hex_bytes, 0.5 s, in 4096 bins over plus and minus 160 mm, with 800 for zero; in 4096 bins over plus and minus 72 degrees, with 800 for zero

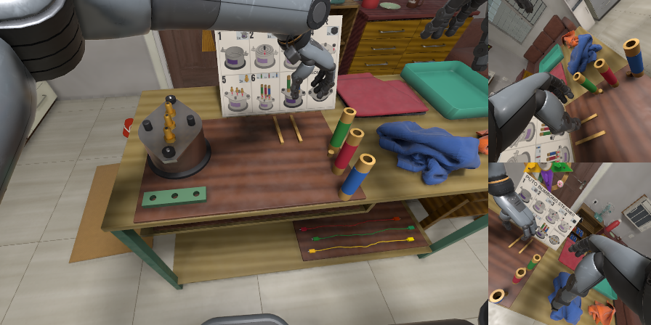R 352 165 391, 0 100 0, -6 0 100, 96, tips 17 -13 122, 29 106 123, 6 107 125, -18 107 121. L 156 317 485, -3 99 12, -97 0 -23, 44, tips 16 -17 124, 26 -77 125, 6 -77 124, -15 -77 121. Camera 1327, 0 77 64, 100 0 0

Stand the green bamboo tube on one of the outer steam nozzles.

7FA7FE80180080080000080080080080080080080080080080080080091348A7D17DB7D875280E7FF80E8008017F38008007EE8007FF7F4800
